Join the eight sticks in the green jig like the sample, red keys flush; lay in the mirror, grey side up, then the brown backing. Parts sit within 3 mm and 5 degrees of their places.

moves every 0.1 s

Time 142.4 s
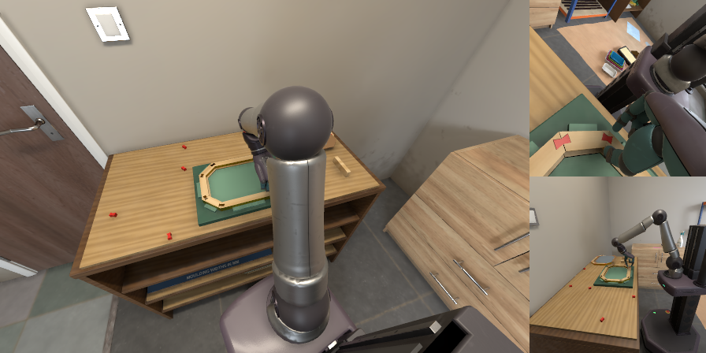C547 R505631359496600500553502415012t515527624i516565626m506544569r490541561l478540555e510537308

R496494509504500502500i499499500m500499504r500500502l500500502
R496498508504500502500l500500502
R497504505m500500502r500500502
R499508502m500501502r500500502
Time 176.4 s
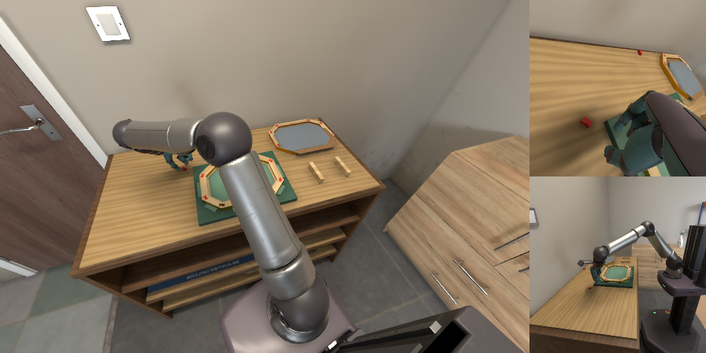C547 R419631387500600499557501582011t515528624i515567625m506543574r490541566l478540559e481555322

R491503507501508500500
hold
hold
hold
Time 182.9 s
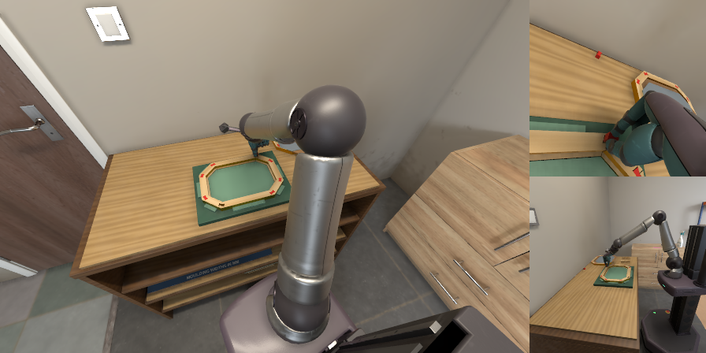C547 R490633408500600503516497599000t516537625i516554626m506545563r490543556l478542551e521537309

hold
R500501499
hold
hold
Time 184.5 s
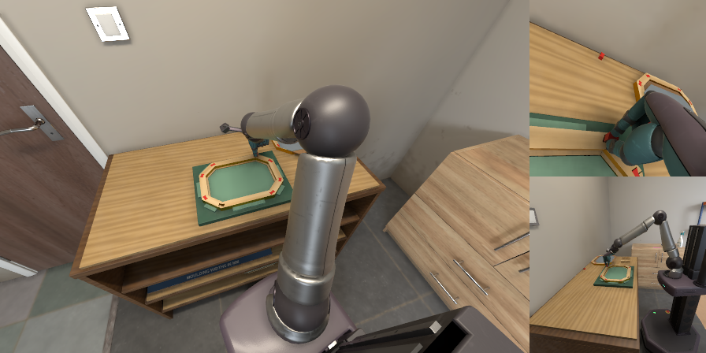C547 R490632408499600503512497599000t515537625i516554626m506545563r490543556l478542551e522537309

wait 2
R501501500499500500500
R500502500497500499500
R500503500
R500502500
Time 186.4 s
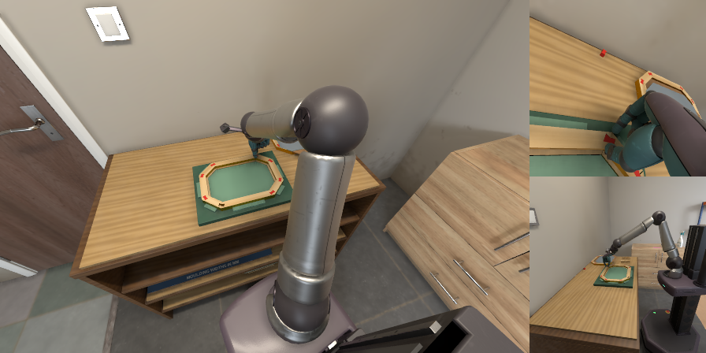C547 R490634408500600500512500599005t515532625i516562625m507542570r490541563l478540557e523538311

Rr500500502l500500502
Rm500501502r500500502l501499502
R500499499r500499502
hold
Rm500500501
Rt500497500i500503500
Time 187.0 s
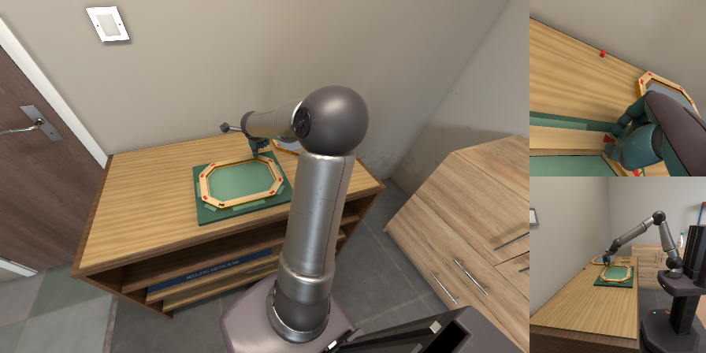C547 R490633408500600500512500599005t515532625i515561625m507543574r490540566l479539559e523538311

hold
R501500499
hold
R501498499
R500494498
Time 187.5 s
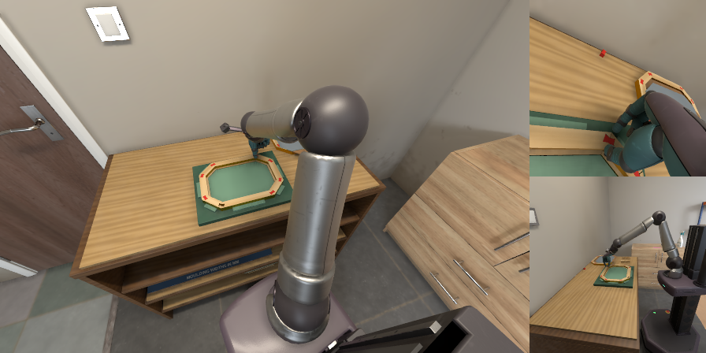C547 R490633408500600500512500599009t515529625i516564625m507543574r490540566l479539559e523538310

R500490497499500500500
R499490494497500500500
R499492491496500501500e507499497
R499496489495500501500
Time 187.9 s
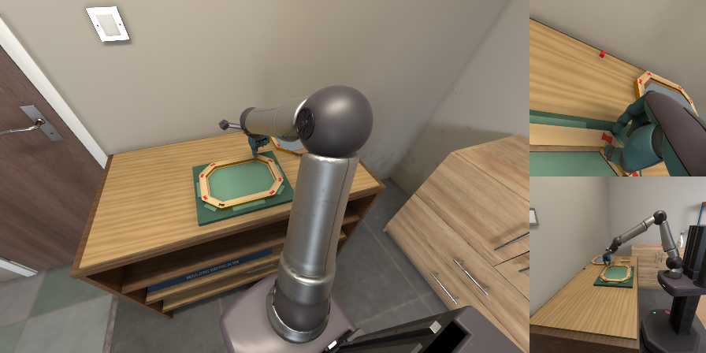C547 R490630407500600498512502599009t515529625i516564625m507543574r490540566l479539559e524537309

R499500489495500501500
R499504492
R500508496
R500510498
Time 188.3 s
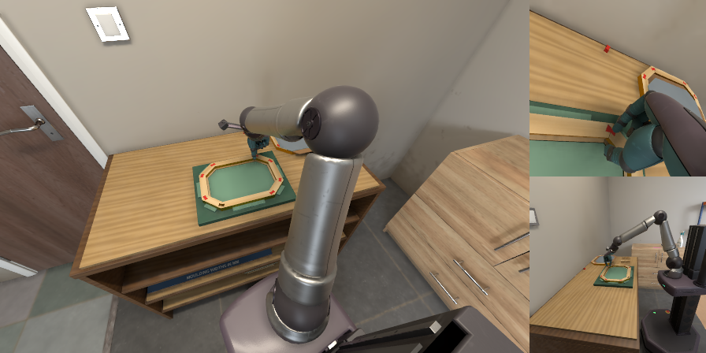C547 R489631404499600493512507599009t515529625i516564625m507543574r490540566l479539559e525537309

R501510499
hold
R501501499
R500491499i499501500
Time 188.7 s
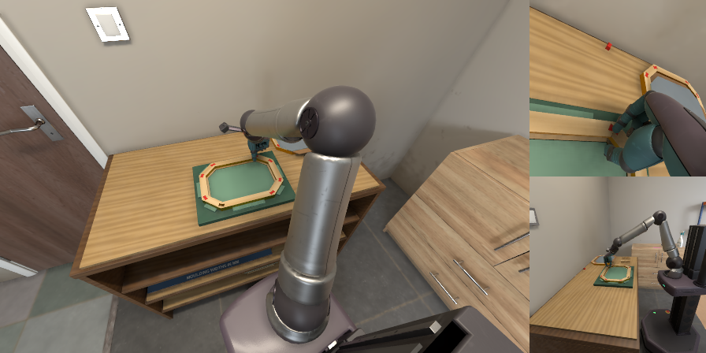C547 R490634404499600494512507599009t515529625i516563625m507543574r490540566l479539559e525538310

R500480502500497499500
R497475516502486496500
R494479531503474492500
R490490546505462489500
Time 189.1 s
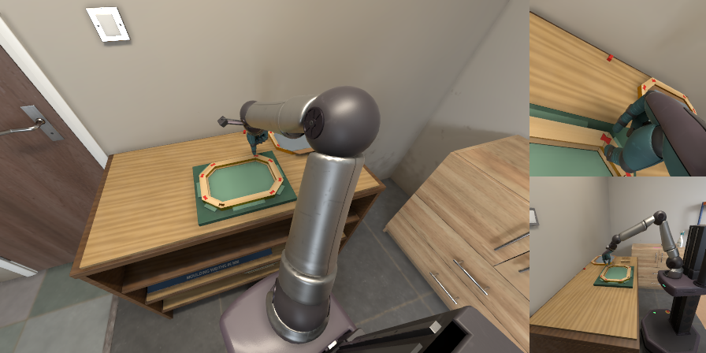C547 R489627409504600495498505600009t515529625i515564625m507543574r490540566l479539559e527538311

R488497553507454488500e529532547
R488501556509451487500e534542553
R489502558510450488500
R489502558512449489500
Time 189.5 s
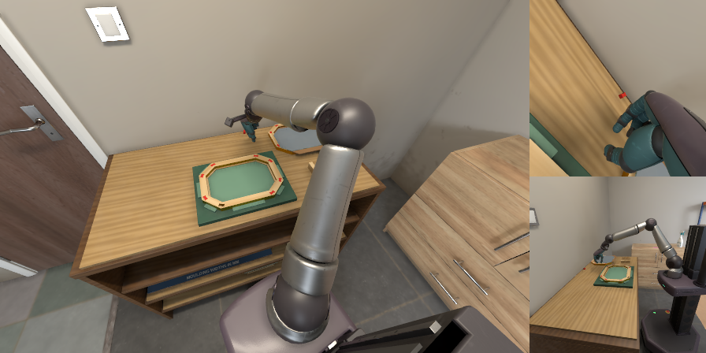C547 R484627428519598510445502583009t515529625i515564625m507543574r490540566l479539559e537552329

R490503558513449491500
R491503556515450493500
R493503555515452495500
R494503548514458496500
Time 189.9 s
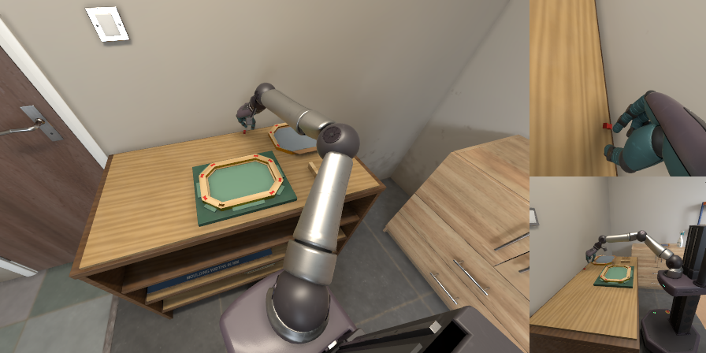C547 R480627450513592536407499536009t515529625i515564625m507543574r490540566l479539559e543577347

R495504540512464497500
R497507528509474498500
R499512517506483499500
R500511508
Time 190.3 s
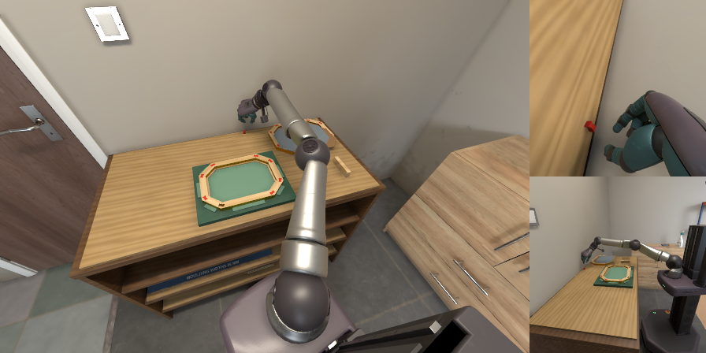C547 R479630462500587549400499501009t515529625i515564625m507543574r490540566l479539559e532594356

R500506503502496499500
hold
hold
hold
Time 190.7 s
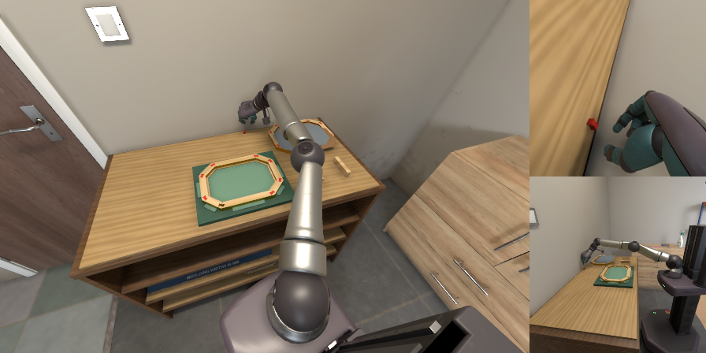C547 R478632463499587550400500498009t515529625i515564625m507543574r490540566l479539559e530596357

hold
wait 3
R496502498500501500500
R493505497
R489509497500501500500
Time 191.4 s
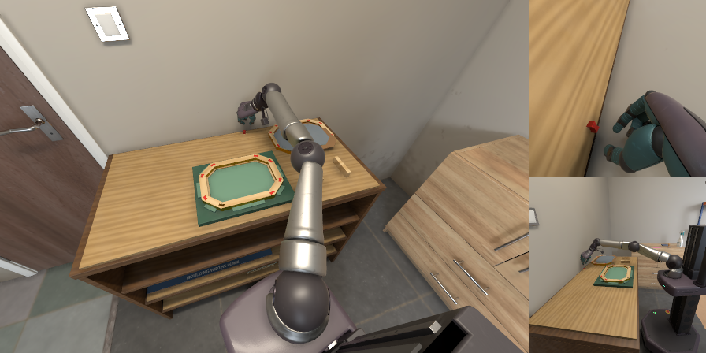C547 R477633463499587550400500498009t515529625i515564625m507543574r490540566l479539559e531596357

R488510496500501500500
R488509497
R491507497500501501500
R495504498
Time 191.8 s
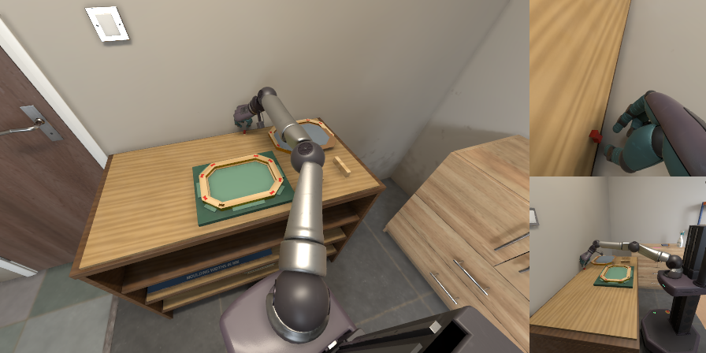C547 R473636462500587550400500500009t515529625i515564625m507543574r490540566l479539559e531596357

hold
hold
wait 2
R500501499
R500504499
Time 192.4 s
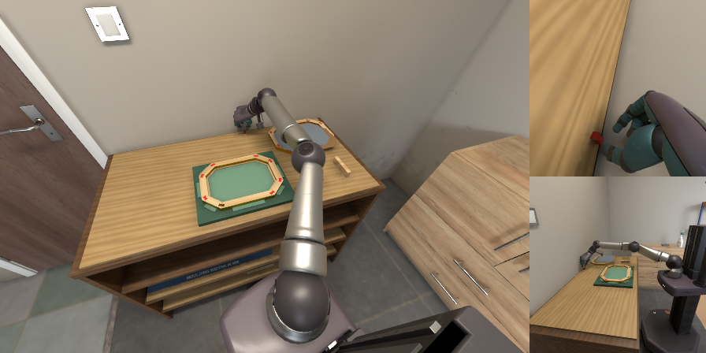C547 R473637462499587550400499500009t515529625i515564625m507543574r490540566l479539559e531597357

R500506499
R501506499501500499500
R501506499
R501505499
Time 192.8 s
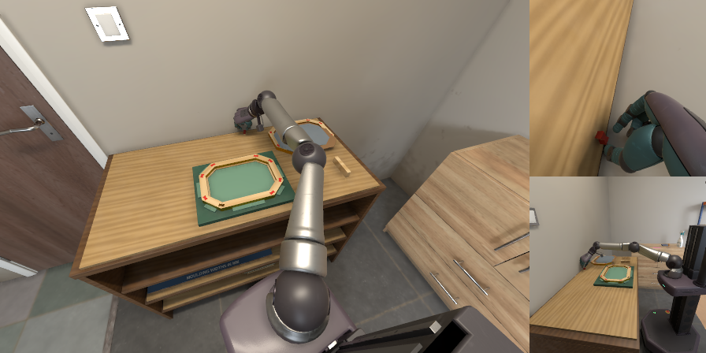C547 R473639462500586550400500500009t515529625i515564625m507543574r490540566l479539559e532597357

R500506499
R500506499
R500506499
R501505499
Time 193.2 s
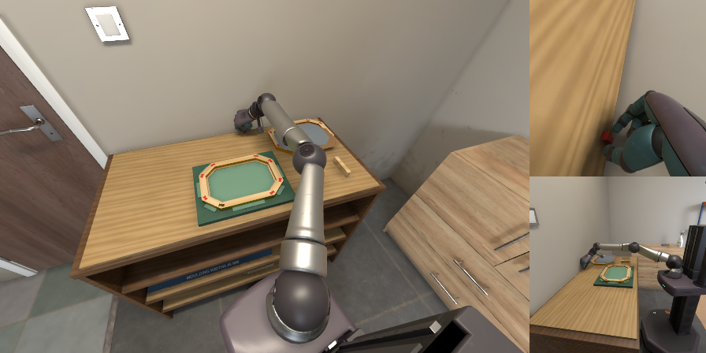C547 R473642462500586550400500500009t515529625i515564625m507543574r490540566l479539559e532598357

hold
R500501499
hold
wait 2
R500500498t500506499i501496500
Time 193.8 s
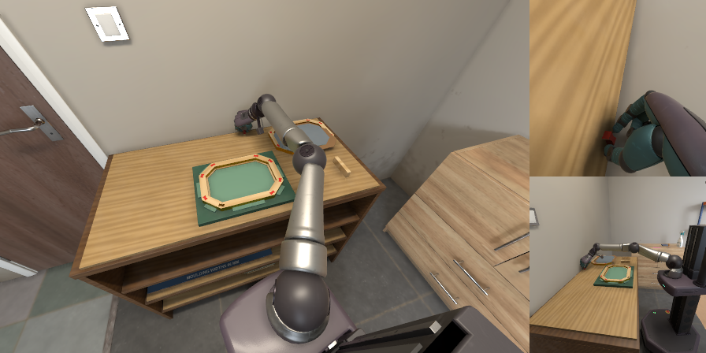C547 R473643462500586550400500500009t515529625i515564625m507543574r490540566l479539559e532599357

hold
Rt500506500i501496500
Rt500504500i500496500
Rt500503500i500496500
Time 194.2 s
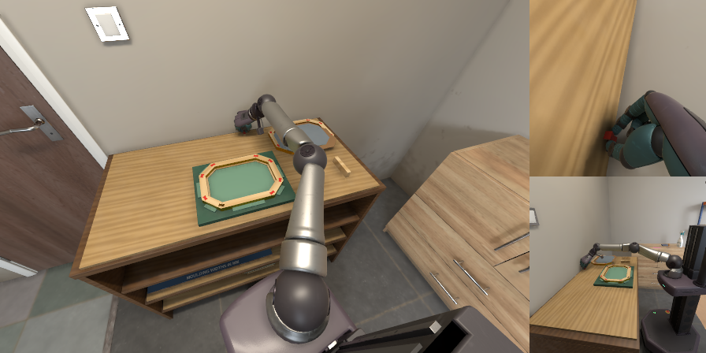C547 R473643462500586550400500500001t515536624i516559625m507543574r490540566l479539559e533599357

Rt500504500i500496500
Rt500504500i501495500
Rt500503499i500497499
Rt500507497i501492497m500500498r500500498l500501498
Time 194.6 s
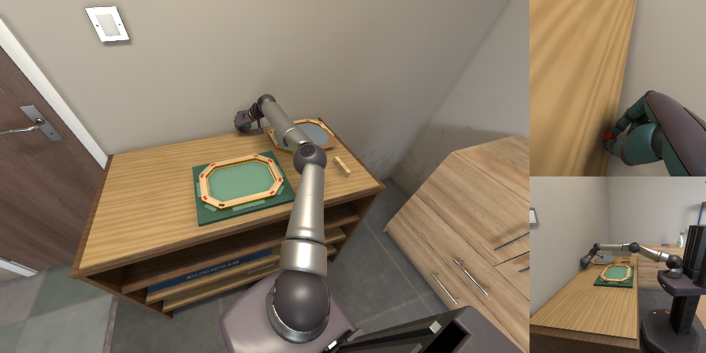C547 R473643462500586550400500500000t515537625i516557626m507543574r490540566l479539559e533599357

R500497499t501512495i502489495m500500497r500500497l501500497
R500488498i502488495m500500497
R500475497t501513496m500500497r500500497l501500497
R499462492500498500500i502488496m500500497r500500497e497487497
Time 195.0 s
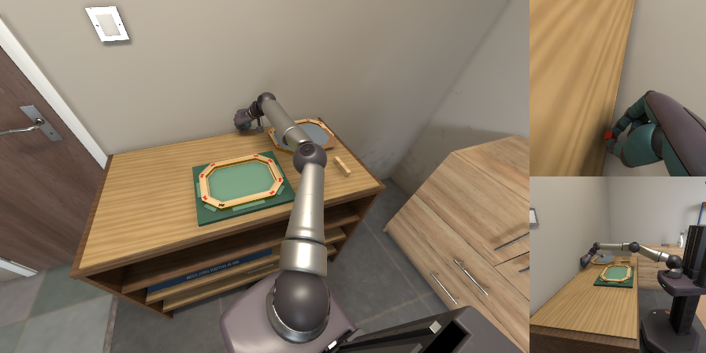C547 R473640462500586550400500500000t515538624i516556625m507543571r490540563l479539556e532597357

R499456483500494500500m500500497l500500498
R498465463500487500500t502513495i502487495m500500497r500500497l500500498
R498479444500480500500m500500497l500500498
R497491430500475500500m500500497r500500497l500501498
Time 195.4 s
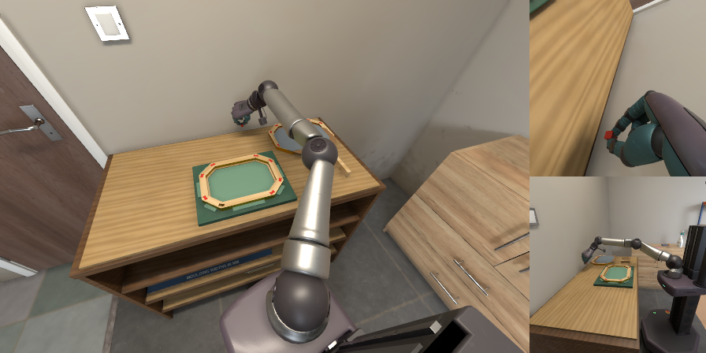C547 R472627451494586550401500487000t515538624i516556625m507544567r491540560l479539554e540590353

R496497426500473500500m500500497r499501498l500501498e548494481
R495499425499473500500
R495499425499473500500m500501498r500501499l500501499
R495498425499472500500
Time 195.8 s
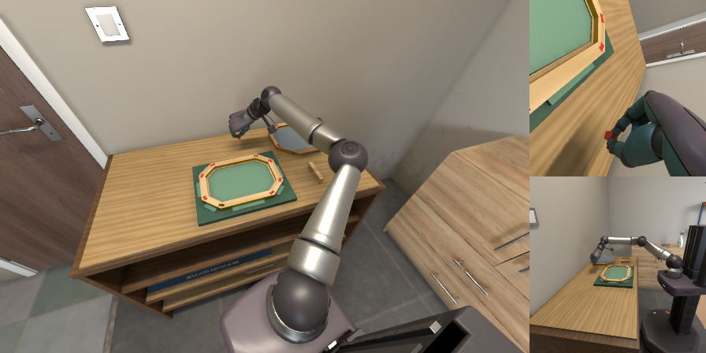C547 R470627426478586546410501456000t515538624i516556625m507544564r490541558l479541552e556587346

R495498425499472501500r500501499l500501499
R495499425499472501500e524505487
R495499425499473500500e521507489
R495499426499473500500m500500499r500501499e517507491
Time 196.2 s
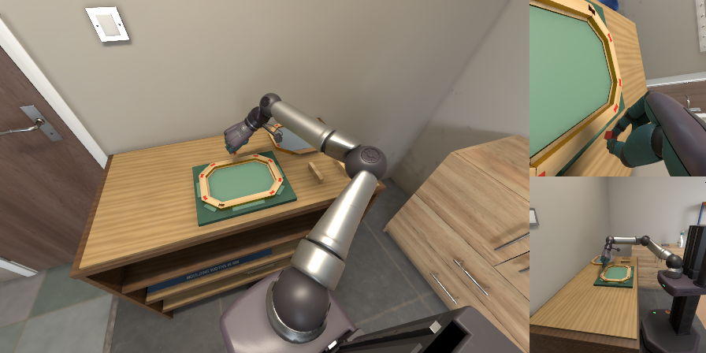C547 R468626399464586536430501429000t515538624i516556625m507545563r490541557l478542551e565588341

R495499426499473500500
R495499426499472500500
R494498426499472500500
R494498426499472500500
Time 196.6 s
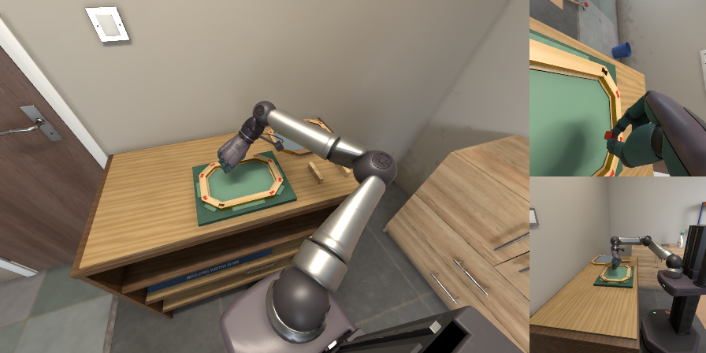C547 R466626373455586522457501410000t515538624i516556625m507545563r490542556l478542551e569589338

R494499428499473500500
R495500435499476500500
R495502446499480500500
R497507464499487500500
